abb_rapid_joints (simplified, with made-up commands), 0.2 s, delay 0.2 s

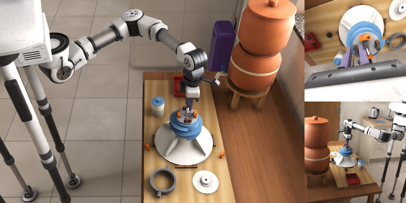R joints -25 99 84 99 80 94 -58, 705 -217 214, -1 0 -100, -29 -96 0, 21. Torso joints 625. Camera 326 -967 1078, 20 67 -72, 96 -29 1
MoveAbsJ [-25.1,99.1,84.4,98.7,79.9,94.4,-57.7], v10, fine, tool0;
g_MoveTo 21.0;
Set_torso [624.9];

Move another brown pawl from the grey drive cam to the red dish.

MoveAbsJ [-25.1,98.4,85.2,99.1,80.6,93.7,-57.9], v20, fine, tool0;
g_MoveTo 9.0;
